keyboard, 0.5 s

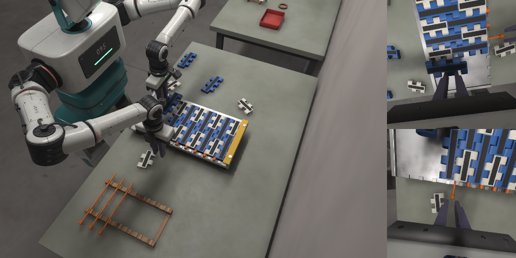R -133 910 563, 0 100 0, 90 0 -43, 20. L -128 874 786, 0 100 0, -45 0 -90, 19. Base. Camera 1827, 0 80 59, 100 0 0

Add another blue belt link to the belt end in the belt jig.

R> s2 L> a2 f10 s3 q1 x19
